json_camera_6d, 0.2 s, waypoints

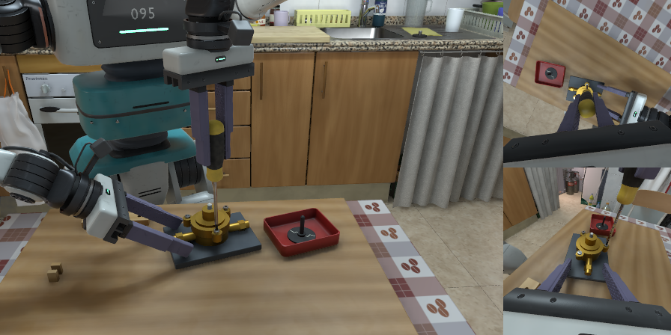R -131 122 742, 74 41 52, 36 42 -84, 76. L -60 -22 651, -1 90 44, -75 29 -60, 28. Base. Camera 484, 0 -89 -45
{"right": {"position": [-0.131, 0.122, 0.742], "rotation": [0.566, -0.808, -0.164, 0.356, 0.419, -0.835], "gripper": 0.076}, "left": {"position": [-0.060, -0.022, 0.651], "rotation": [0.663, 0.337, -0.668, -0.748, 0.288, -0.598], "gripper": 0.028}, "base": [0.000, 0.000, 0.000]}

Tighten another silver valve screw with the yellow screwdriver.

{"right": {"position": [-0.134, 0.131, 0.746], "rotation": [0.581, -0.800, -0.148, 0.359, 0.416, -0.836], "gripper": 0.076}, "left": {"position": [-0.058, -0.020, 0.652], "rotation": [0.200, 0.439, -0.876, -0.980, 0.080, -0.184], "gripper": 0.000}, "base": [0.000, 0.000, 0.000]}
